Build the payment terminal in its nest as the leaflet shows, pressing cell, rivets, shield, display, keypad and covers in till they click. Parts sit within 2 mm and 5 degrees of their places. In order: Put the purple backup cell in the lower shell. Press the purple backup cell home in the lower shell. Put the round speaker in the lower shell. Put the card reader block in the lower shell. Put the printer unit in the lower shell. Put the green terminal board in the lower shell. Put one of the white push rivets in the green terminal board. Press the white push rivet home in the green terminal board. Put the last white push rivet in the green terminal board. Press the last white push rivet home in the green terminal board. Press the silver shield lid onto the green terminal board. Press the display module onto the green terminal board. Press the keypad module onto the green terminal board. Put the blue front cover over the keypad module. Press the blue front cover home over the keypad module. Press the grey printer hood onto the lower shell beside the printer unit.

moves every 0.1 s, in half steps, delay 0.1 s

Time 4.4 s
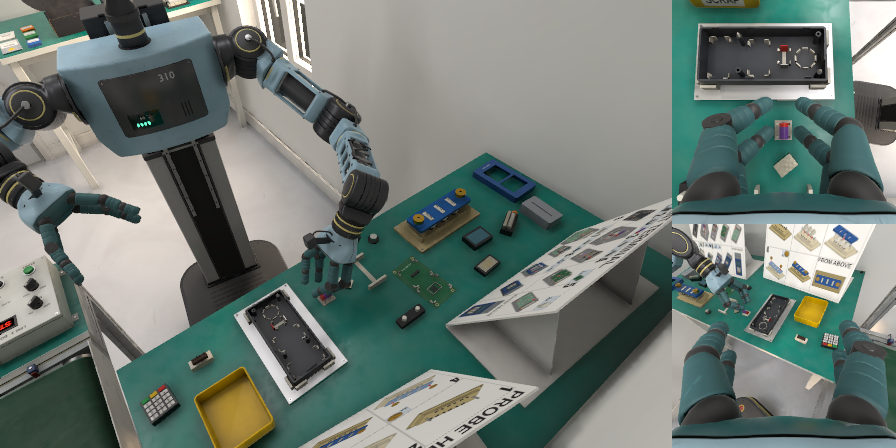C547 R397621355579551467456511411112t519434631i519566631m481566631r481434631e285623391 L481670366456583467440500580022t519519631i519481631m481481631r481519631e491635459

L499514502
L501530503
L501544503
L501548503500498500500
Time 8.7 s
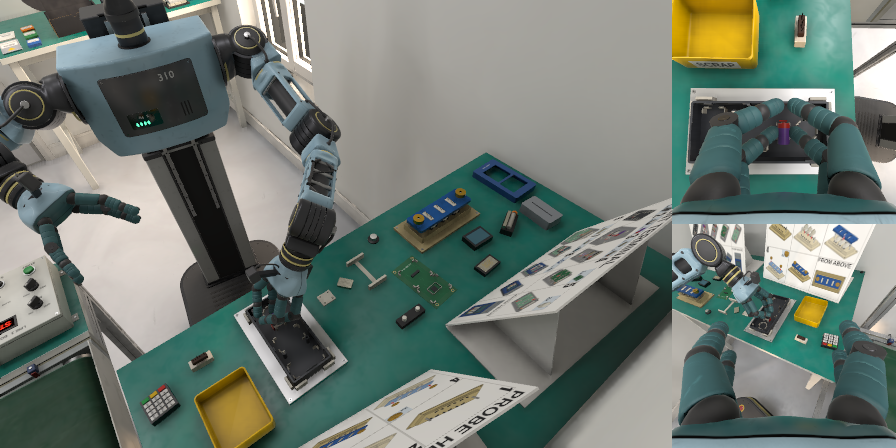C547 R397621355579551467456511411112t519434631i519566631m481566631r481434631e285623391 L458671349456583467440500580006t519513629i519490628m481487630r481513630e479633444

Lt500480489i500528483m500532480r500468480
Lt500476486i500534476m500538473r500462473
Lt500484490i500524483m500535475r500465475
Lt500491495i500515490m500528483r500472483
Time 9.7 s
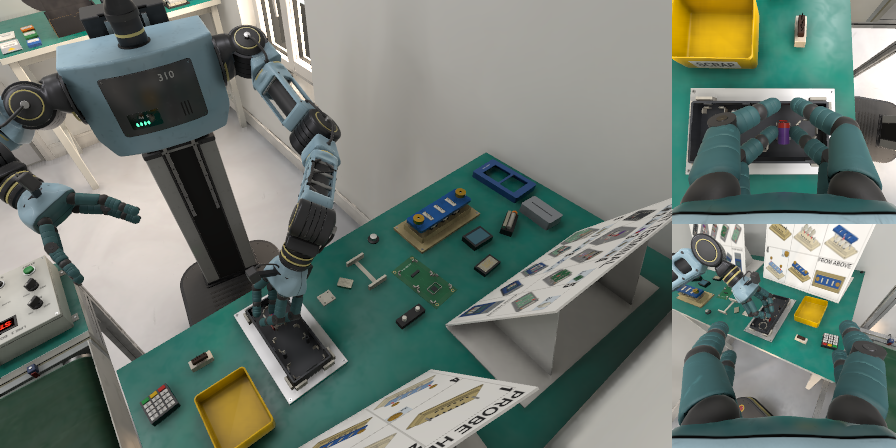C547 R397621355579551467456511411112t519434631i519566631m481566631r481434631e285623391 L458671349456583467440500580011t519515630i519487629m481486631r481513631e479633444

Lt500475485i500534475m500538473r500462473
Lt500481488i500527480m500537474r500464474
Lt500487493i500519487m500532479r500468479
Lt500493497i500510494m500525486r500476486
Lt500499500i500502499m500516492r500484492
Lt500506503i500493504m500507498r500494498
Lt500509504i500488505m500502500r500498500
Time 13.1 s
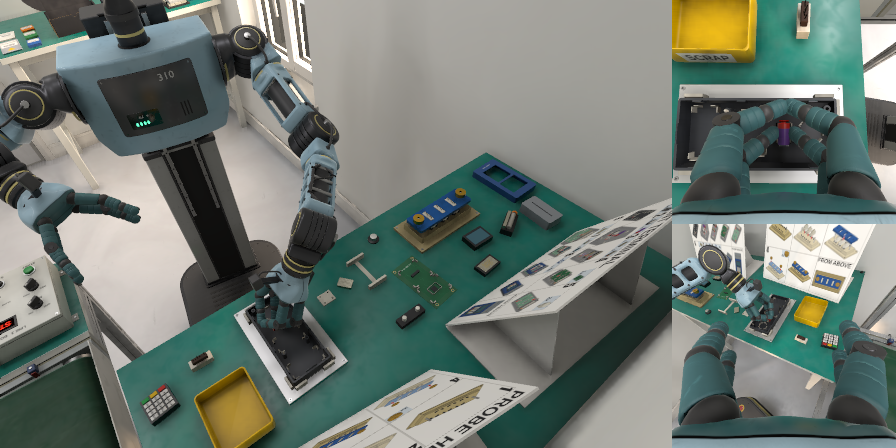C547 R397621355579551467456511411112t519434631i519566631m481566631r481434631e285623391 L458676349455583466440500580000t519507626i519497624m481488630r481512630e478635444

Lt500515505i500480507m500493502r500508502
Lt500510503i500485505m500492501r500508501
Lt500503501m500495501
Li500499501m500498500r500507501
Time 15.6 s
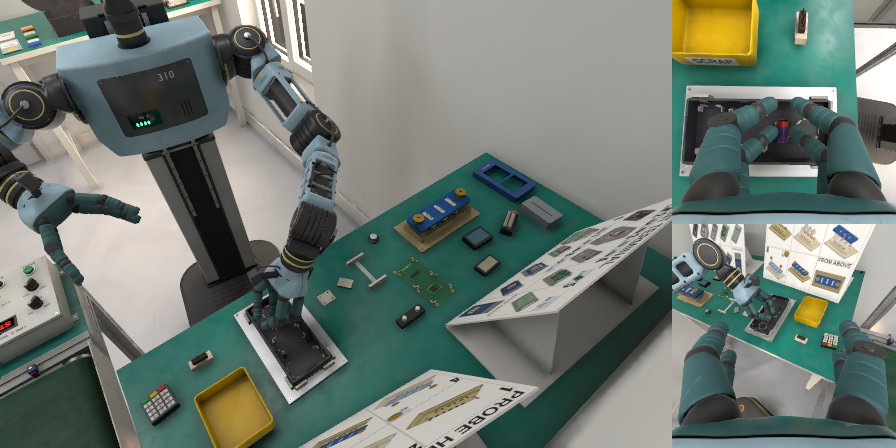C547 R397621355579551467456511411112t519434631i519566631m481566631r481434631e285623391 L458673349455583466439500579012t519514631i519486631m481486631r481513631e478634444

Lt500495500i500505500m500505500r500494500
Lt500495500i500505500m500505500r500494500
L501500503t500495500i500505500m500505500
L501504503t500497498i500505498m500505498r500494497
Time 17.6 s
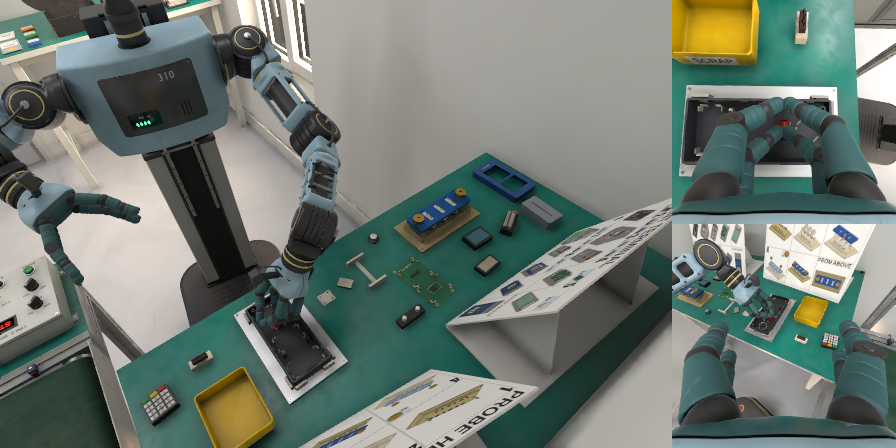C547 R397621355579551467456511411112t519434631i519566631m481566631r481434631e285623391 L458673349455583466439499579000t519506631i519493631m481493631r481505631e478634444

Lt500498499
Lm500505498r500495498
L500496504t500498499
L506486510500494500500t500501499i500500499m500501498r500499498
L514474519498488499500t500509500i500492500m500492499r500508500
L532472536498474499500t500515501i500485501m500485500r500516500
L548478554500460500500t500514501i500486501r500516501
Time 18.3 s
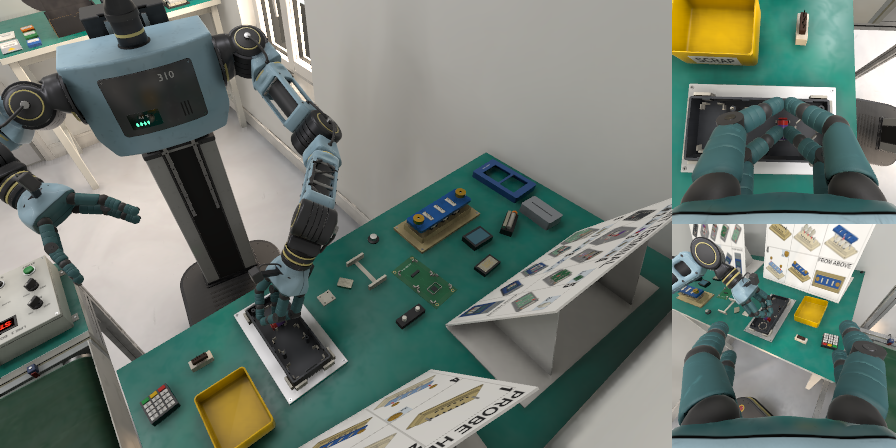C547 R397621355579551467456511411112t519434631i519566631m481566631r481434631e285623391 L459671350456583465437500578000t519508630i519492630m481492631r481507631e480635446

L565488573500446500500r500511500
L575492583503438499500e561520608
L580494591503434499500r500501500e559512616
L584494592502430501500
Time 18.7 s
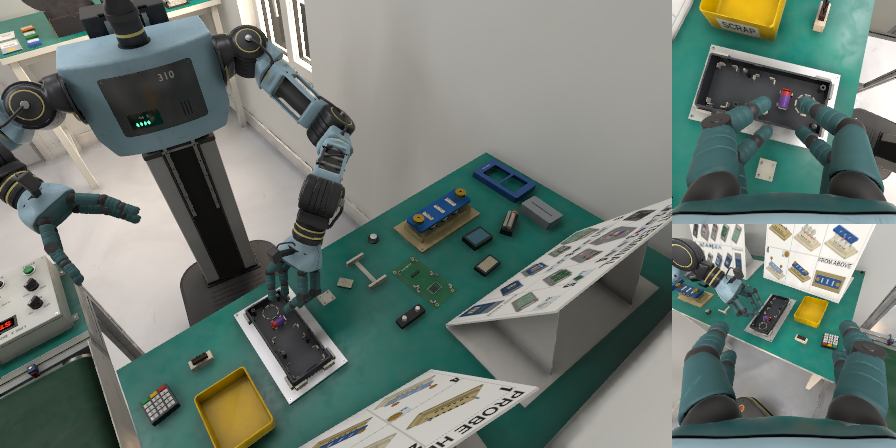C547 R397621355579551467457511411112t519434631i519566631m481566631r481434631e285623391 L468669359467583455420500560027t519522631i519479631m481479631r481522631e488639459

L583494594502430501500
L584496592502428501500t500499500i500501500m500501500r500499500
L584496592503430499500
L584494592503428499500
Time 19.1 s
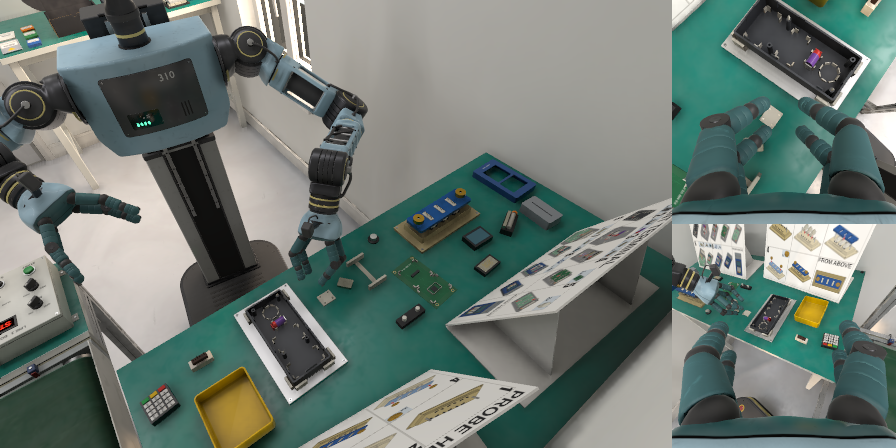C547 R397621355579551467457511411112t519434631i519566631m481566631r481434631e285623391 L481668373486583447403500526028t519522631i519478631m481478631r481522631e496639477

L584494591503428499500
L584494591502428501500
L584494591502428501500
L583496590502430501500
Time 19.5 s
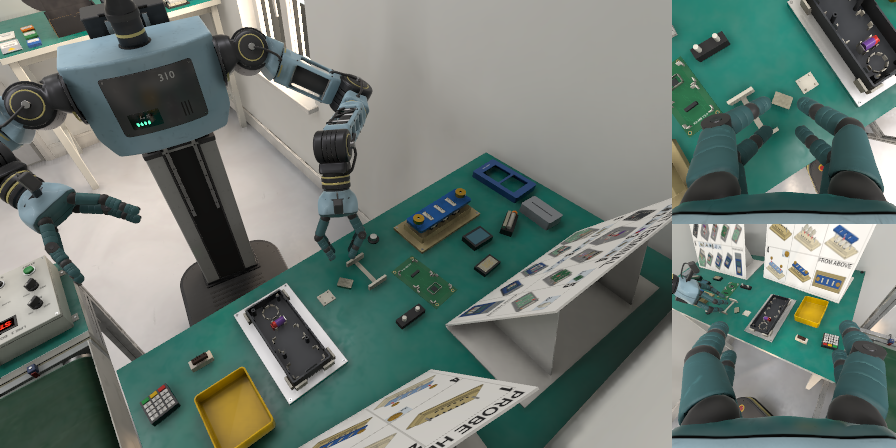C547 R397621355579551467457511411112t519434631i519566631m481566631r481434631e285623391 L495667387507584446401500488026t519521631i519479631m481479631r481521631e499635492

L579496583503434499500e512456560
L571498574503440499500
L558506560503452499500
L542516544502464501500
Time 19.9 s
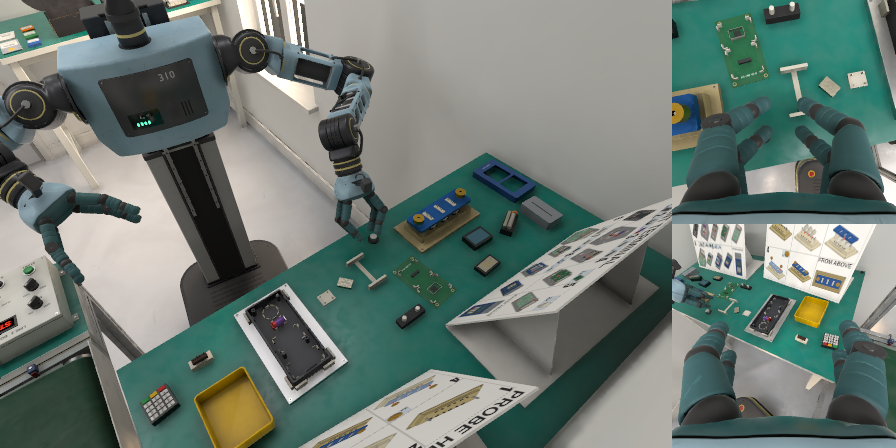C547 R397621355579551467457511411112t519434631i519566631m481566631r481434631e286623391 L507667400525584452411500454026t519521631i519479631m481479631r481521631e501629503

L526518528502478501500
hold
hold
hold
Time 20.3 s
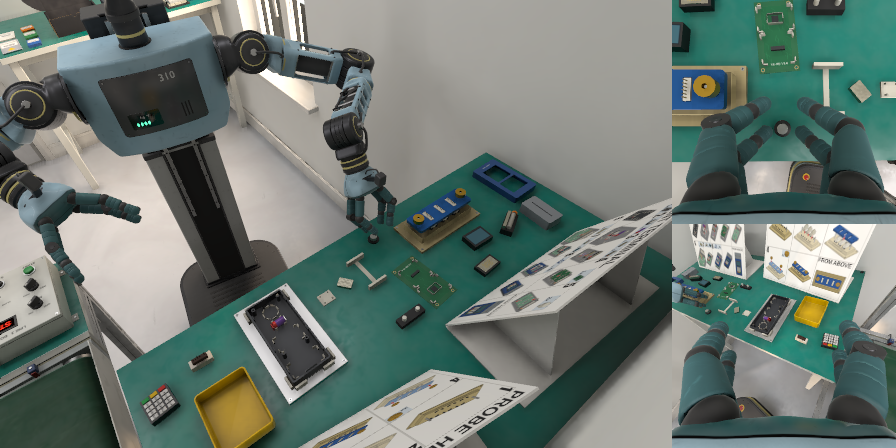C547 R397621355579551467456511411112t519434631i519566631m481566631r481434631e286623391 L513669406531585457420499440026t519521631i519479631m481479631r481521631e501626506

hold
L499514502
L499530502
L499544502499500497500
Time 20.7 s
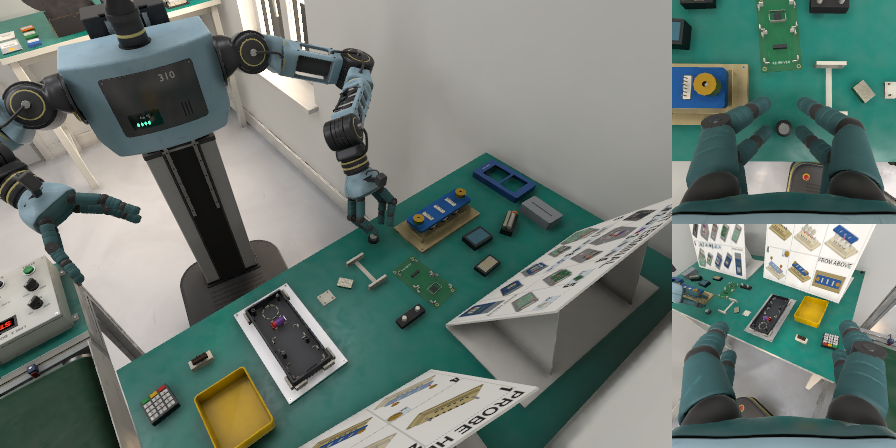C547 R397621355579551467456511411112t519434631i519566631m481566631r481434631e286623391 L513670406532585458420500440026t519521631i519479631m481479631r481521631e501626506

L499548502
L498542503
L498534503
hold
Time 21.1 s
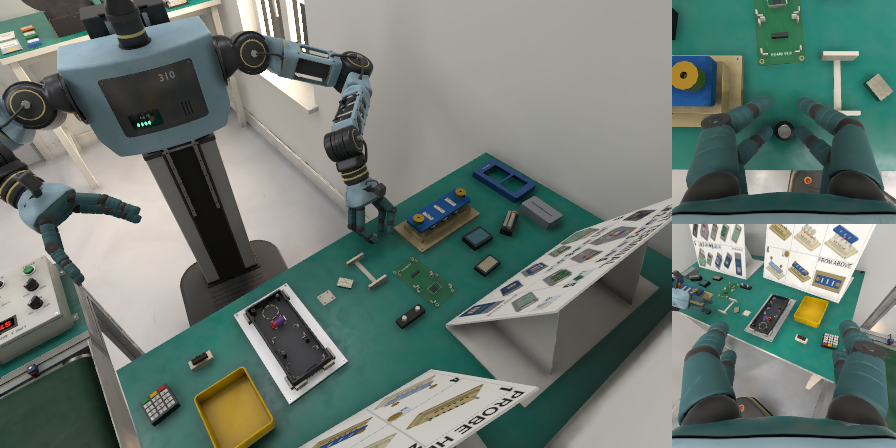C547 R397621355579551467456511411112t519434631i519566631m481566631r481434631e286623391 L513677406533584457420500440026t519521631i519479631m481479631r481521631e500629506

L499510502
hold
Lt500495500i500506500m500505500r500495500
hold
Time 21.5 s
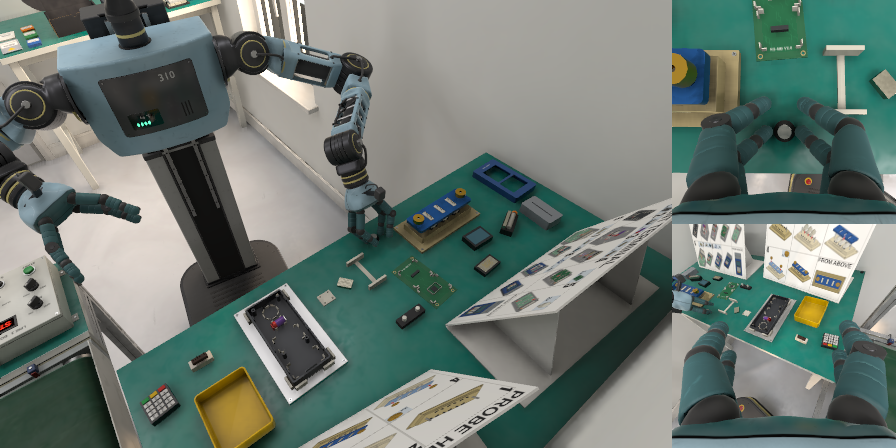C547 R397621355579551467456511411112t519434631i519566631m481566631r481434631e286623391 L513679406533584457420501440026t519521631i519479631m481479631r481521631e500630506

Lt500495500i500506500m500505500r500495500
Lt500498499i500502499m500502499r500498499
Lt500493497i500511496m500511496r500489496
Lt500499500i500501500m500501500r500499500
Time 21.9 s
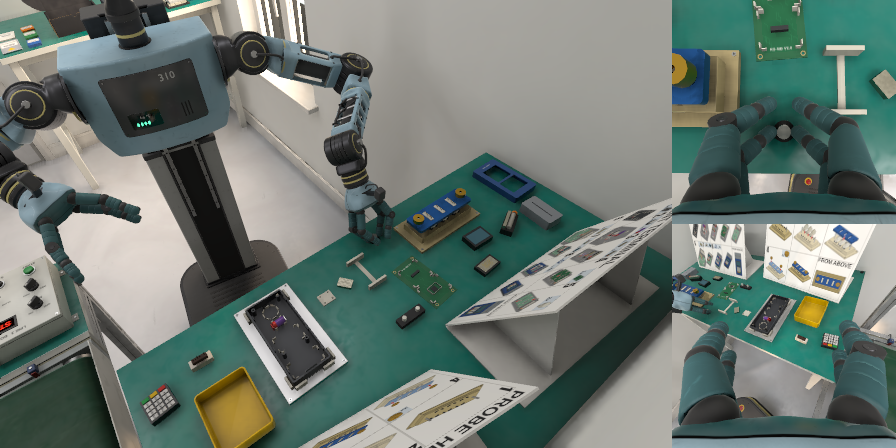C547 R397621355579551467456511411112t519434631i519566631m481566631r481434631e286623391 L513679406533584457420501440015t519516631i519485631m481484631r481516631e500630506

Lt500494498i500511496m500511496r500489496
Lt500489496i500517492m500521491r500479491
L499496502t500485492i500523487m500526486r500474486
L499482502t500491495i500514492m500522489r500478489
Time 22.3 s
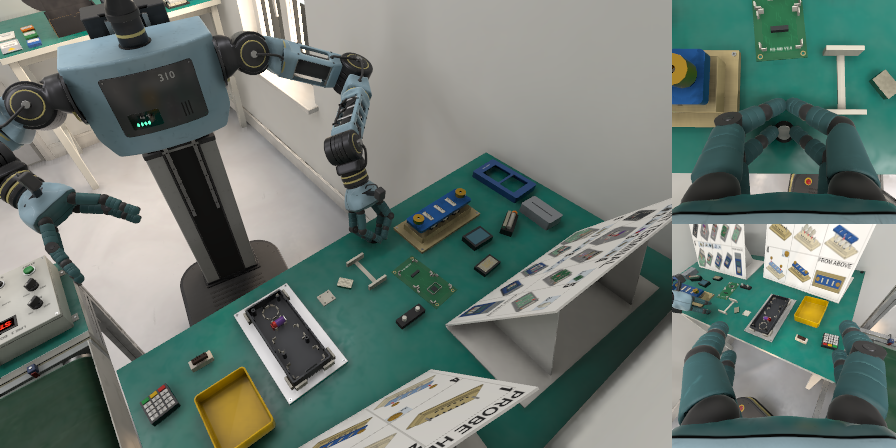C547 R397621355579551467456511411112t519434631i519566631m481566631r481434631e286623391 L513679406533584457420501440000t519508628i519496627m481487630r481514630e500630506

L499464502t500506503i500490504m500499501r500500501
L497446501t500507503i500489504
L496440503t500506503
L498454503i500494502r500498500
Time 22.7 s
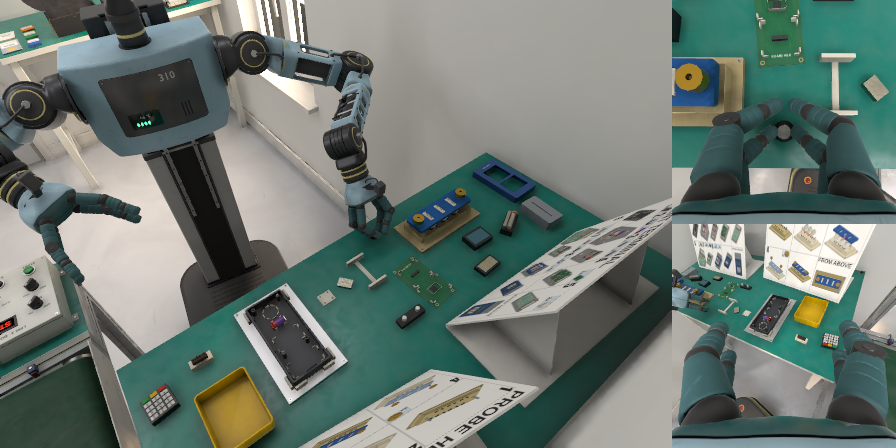C547 R397621355579551467456511411112t519434631i519566631m481566631r481434631e286623391 L513674406533584457420500440007t519513630i519490630m481485631r481516632e500628506

L499472502m500502500
L499488502r500497500
Lr500497499
Lm500503499
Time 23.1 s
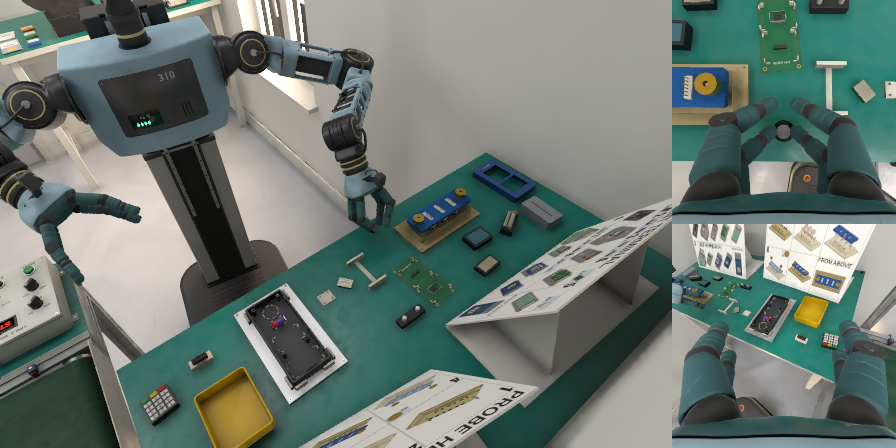C547 R397621355579551467456511411112t519434631i519566631m481566631r481434631e286623391 L513669406533584457420500440012t519514631i519486631m481485632r481515632e501627506

Lt500499500
Lm500504499r500497499
L496498500
L484498487m500504499
L467496473r500496498
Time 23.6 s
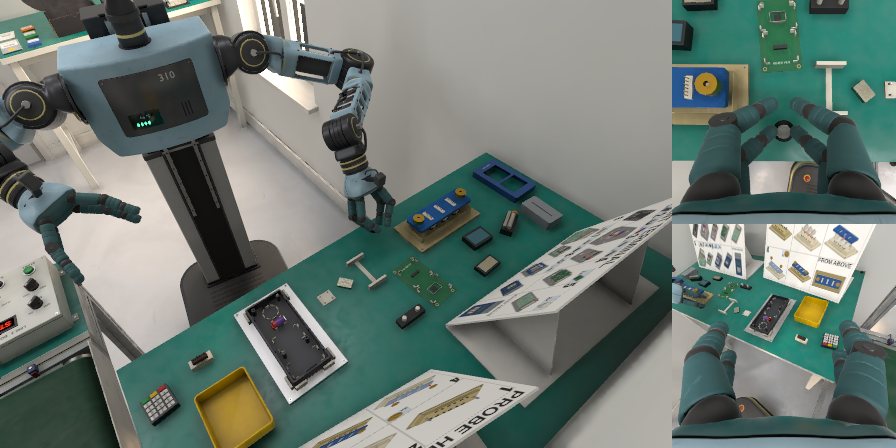C547 R397621355579551467456511411112t519434631i519566631m481566631r481434631e286623391 L513669406533584457420501440011t519513631i519486631m481485632r481515632e501627506

L445496451m500504498
L422494431m500505498
L405492412500498500500r500496498e473566384
L392490403
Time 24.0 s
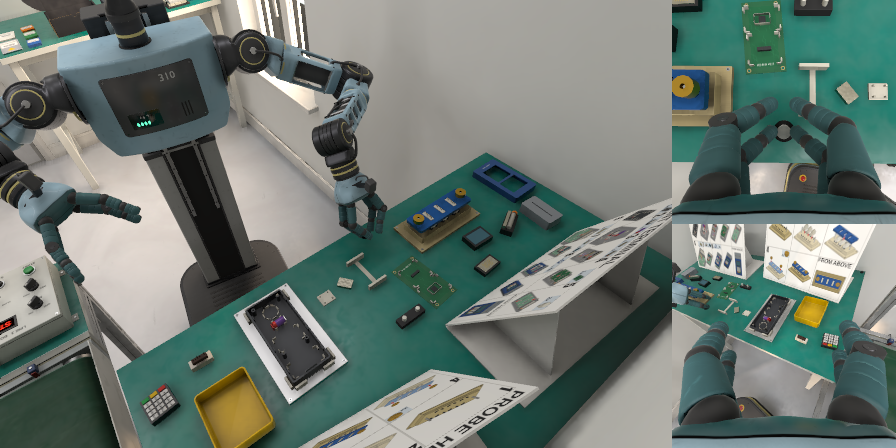C547 R397621355579551467456510411112t519434631i519566631m481566631r481434631e286623391 L506669400533584458420500440011t519513631i519486631m481485631r481515631e500634498

L386488397r500495498
L382488395
L382488395m500505498
L382488395r500494499e433512369
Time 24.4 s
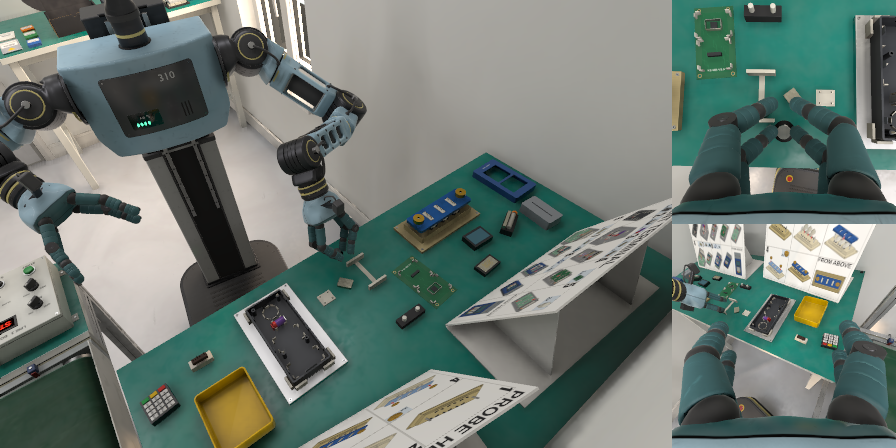C547 R397621355579551467456510411112t519434631i519566631m481566631r481434631e286623391 L490668384533585458421501439011t519513631i519486631m481485631r481515631e493643477

L381488397m500506498e428500375
L383490398e424490382
L391492405
L404498414
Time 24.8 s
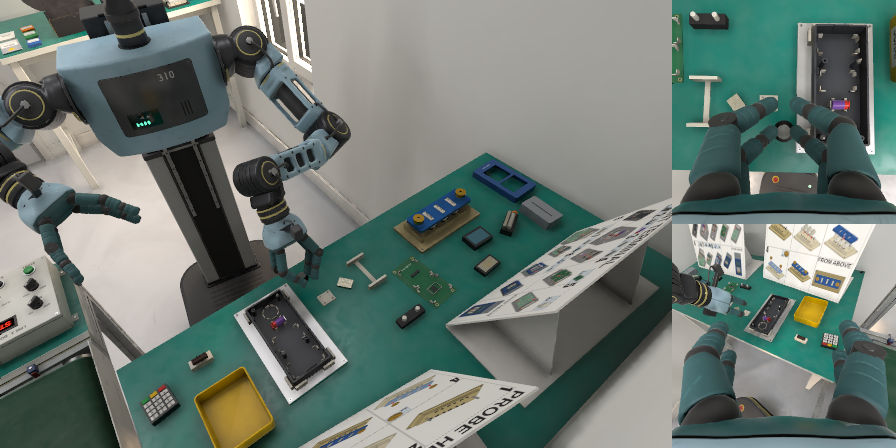C547 R397621355579551467456510411112t519434631i519566631m481566631r481434631e285623391 L472667367533585459421501439011t519513631i519486631m481486631r481515632e482644457

L429512438r500493498
L454522463
L478520483m500506498
L491514495
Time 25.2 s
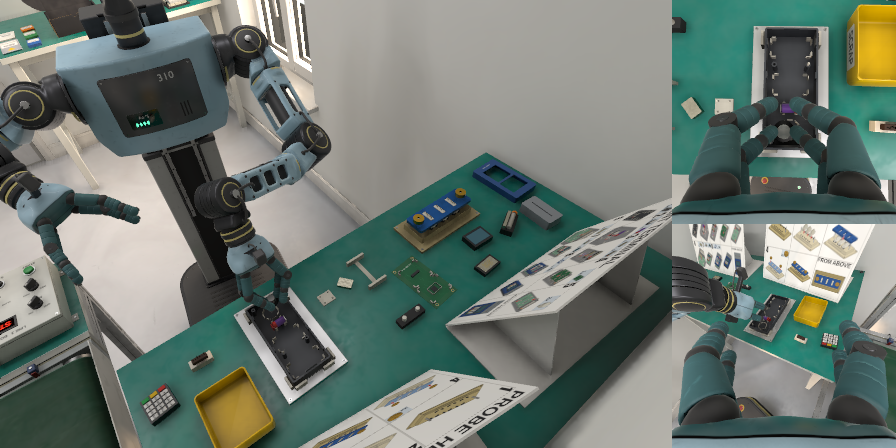C547 R397621355579551467456511411112t519434631i519566631m481566631r481434631e285623391 L459667355534585459421501439011t519513631i519486631m481486631r481514632e472642445

Lm500507498r500493497
L502502501499500502500
hold
hold
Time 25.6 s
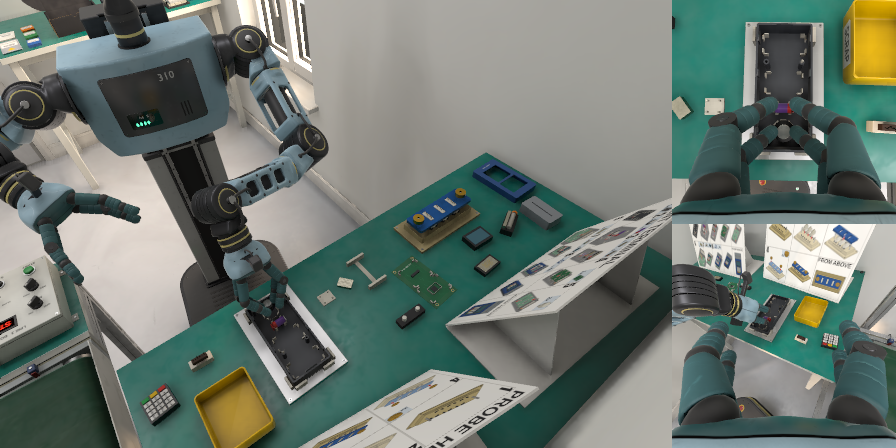C547 R397621355579551467456511411112t519434631i519566631m481566631r481434631e285623391 L457669355533585458421501439011t519513631i519486631m481485631r481514631e471643445

hold
hold
Lr500493497
L503500504m500508497
hold
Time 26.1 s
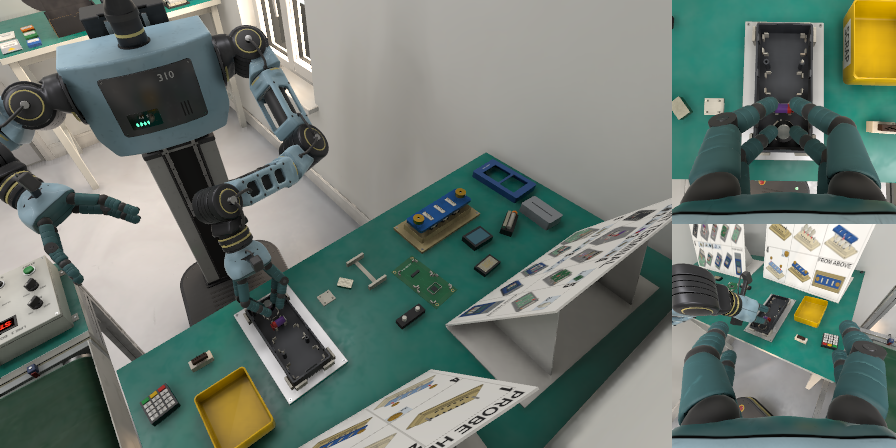C547 R397621355579551467456511411112t519434631i519566631m481566631r481434631e285623391 L458669354533585458421500439011t519513631i519486631m481485631r481514631e471643445

hold
Lm500508497
Lr500492497
Lm500508497
hold
L500498504m500509497
L499500506
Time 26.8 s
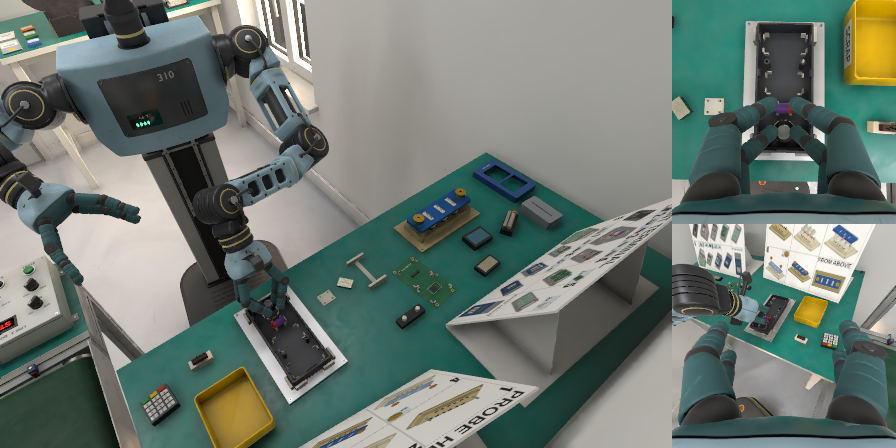C547 R397621355579551467456511411112t519434631i519566631m481566631r481434631e285623391 L458670355533585458421500439011t519513631i519486631m481486631r481514631e471643445

L499502506499500502500
L499506506
L500510504r500491497
L501512503
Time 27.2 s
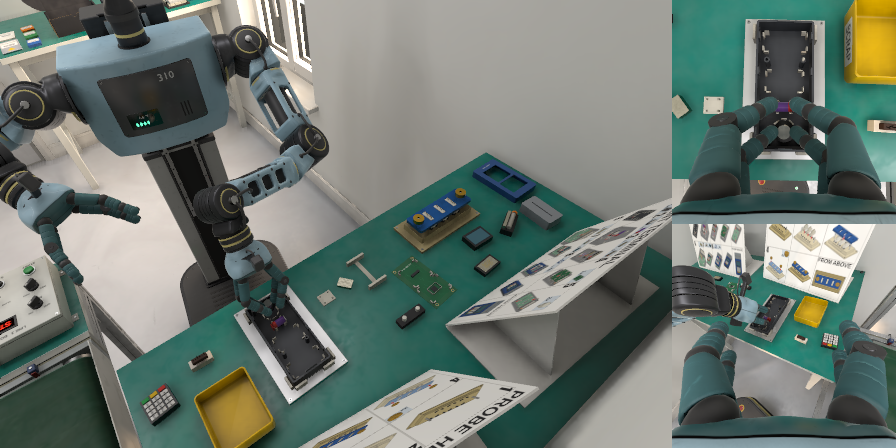C547 R397621355579551467456511411112t519434631i519566631m481566631r481434631e285623391 L458670355532585458421500439011t519513631i519486631m481486631r481514631e471643445

L501514503
L501514503
L501514503
L501514503m500509497
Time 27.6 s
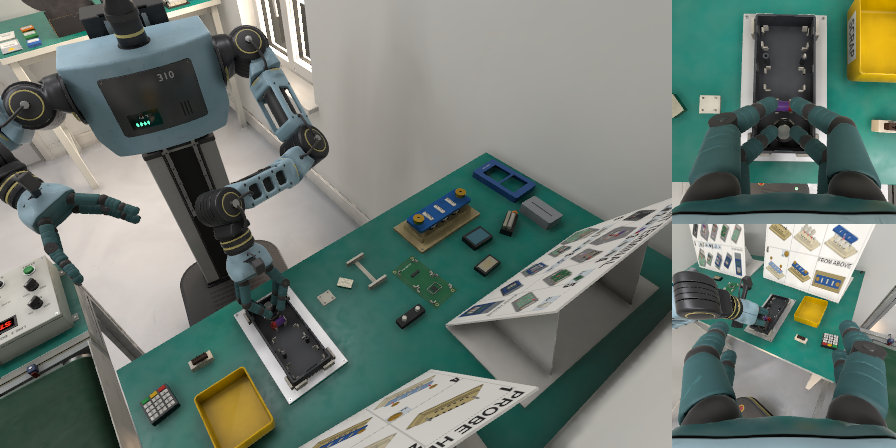C547 R397621355579551467456511411112t519434631i519566631m481566631r481434631e285623391 L458672355532585458421500439011t519513631i519486631m481486631r481514631e471644446

L501514503
L501514503r500490497
L501514503
L501514503
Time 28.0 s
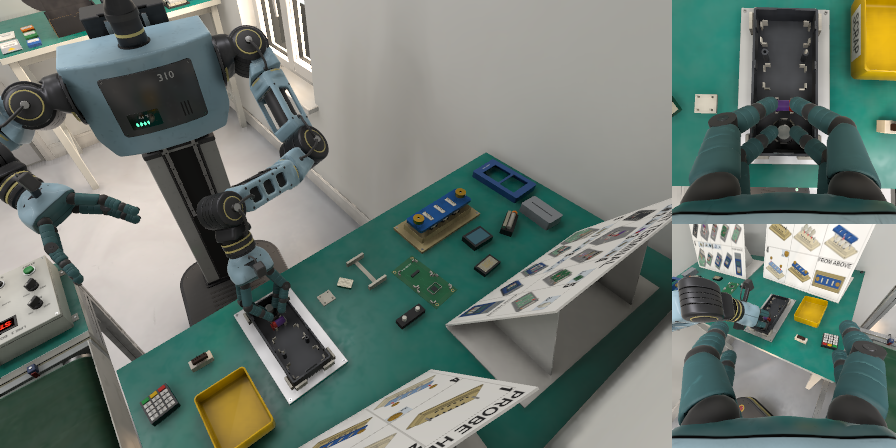C547 R397621355579551467456511411112t519434631i519566631m481566631r481434631e285623391 L458675355532585458421500439011t519513631i519486631m481486631r481514631e471645446

L501510503m500510497r500490497
L501506503
Lt500508500i500492500m500501498r500499498
Lm500499498r500501498
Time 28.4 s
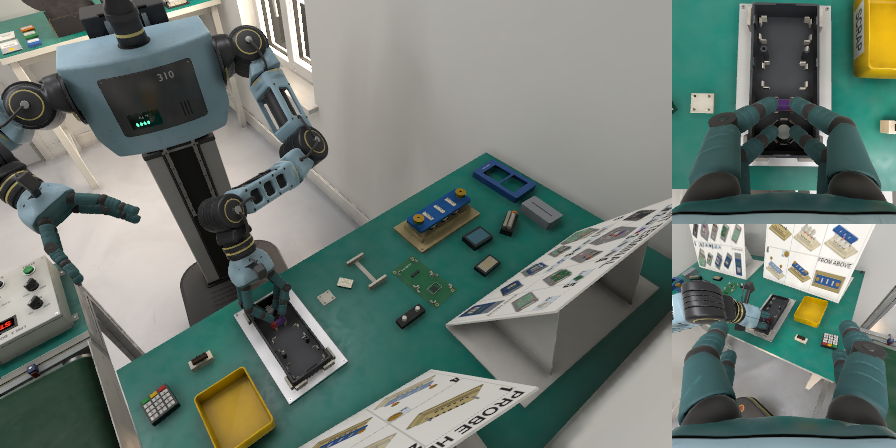C547 R397621355579551467456511411112t519434631i519566631m481566631r481434631e285623391 L458676355532585458421499439011t519513631i519486631m481486631r481514631e470646447

Lt500507500m500498498r500502498
Lm500497499r500503499
Lm500496500r500504500
Lm500495500r500504500
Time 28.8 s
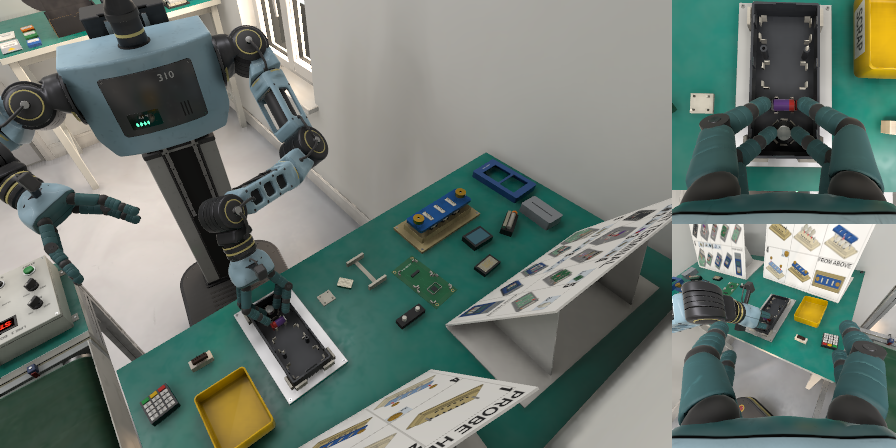C547 R397621355579551467456511411112t519434631i519566631m481566631r481434631e285623391 L458677355532585458421499439027t519521631i519478631m481484629r481516629e470646447

Lm500494501r500504501
Lm500494501r500503501
Lm500495501
Lm500496501r500502501
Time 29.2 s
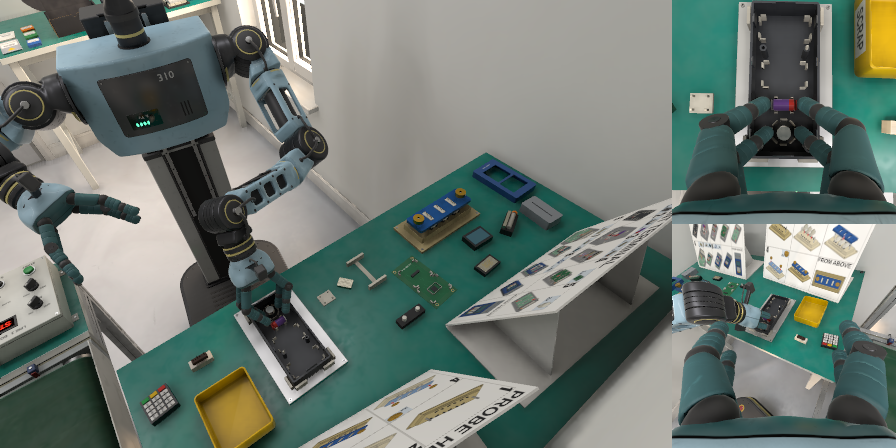C547 R397621355579551467456511411112t519434631i519566631m481566631r481434631e285623391 L458677355532585458421500439027t519521631i519478631m481479630r481520630e470646447

Lm500497501
Lm500499501
Lm500499501
L500488504m500500501
L500470504m500500501e507486492
L490458517m500501501e510488494
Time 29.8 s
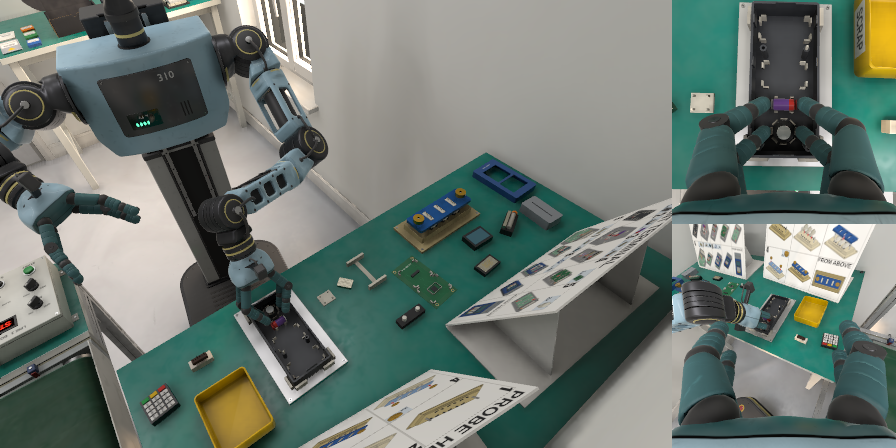C547 R397621355579551467456511411112t519434631i519566631m481566631r481434631e285623391 L458676355532585458421500439027t519521631i519478631m481477631r481522631e470646447

L473458540500502500500m500502500e511496504
L458474559
L450498568
L457522561
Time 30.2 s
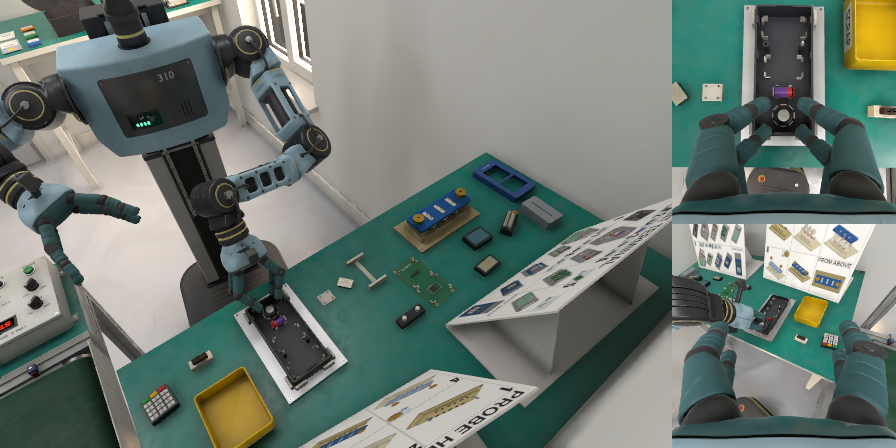C547 R397621355579551467457511411112t519434631i519566631m481566631r481434631e285623391 L453670361532585457420499440027t519521631i519478631m481478632r481522631e472645448

L471540543
L485540523
L496528511
hold
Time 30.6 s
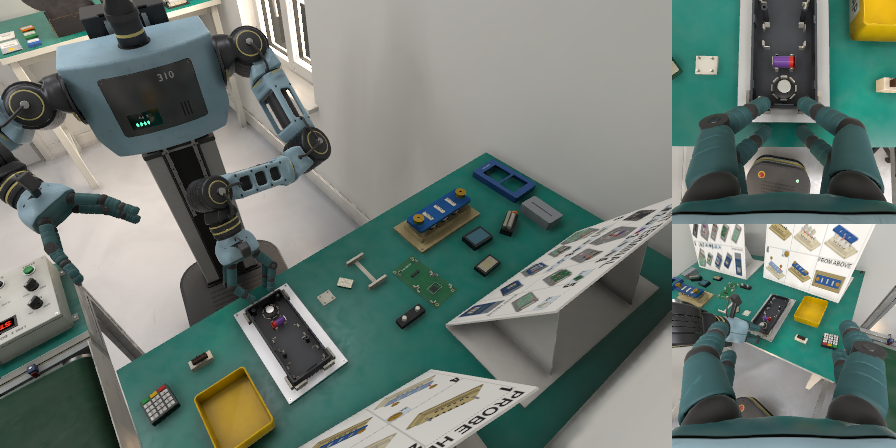C547 R397621355579551467456511411112t519434631i519566631m481566631r481434631e285623391 L449676367532585457420500440027t519521631i519478631m481478631r481522631e472649452

hold
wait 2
R501496503 L501496503
R501488503e503492499 L501488503e502484497
R501474503e503478499 L501474503e502472497
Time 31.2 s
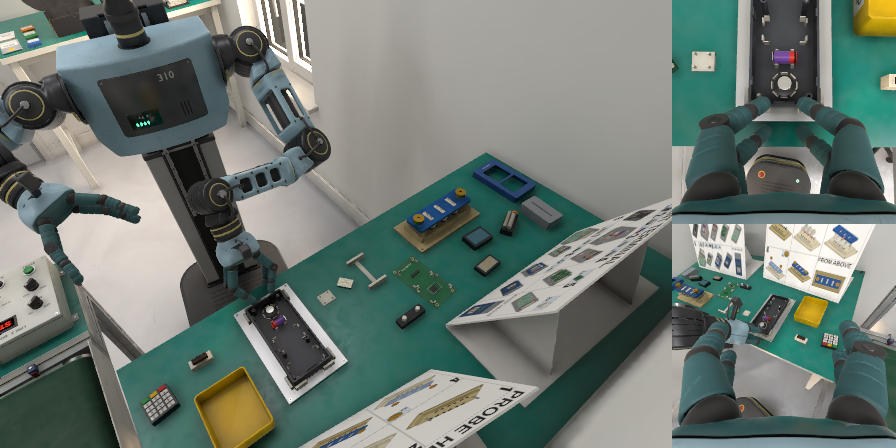C547 R397621355579551467456511411112t519434631i519566631m481566631r481434631e285623391 L449677367532585458420500440027t519521631i519478631m481478631r481522631e472650452

R500458504e501460498 L501458503e502456497
R502444505e504452497 L501444503e500448496
R502434505e505446496 L501434503e500442496
R501432503e506446494 L501432503e500440496
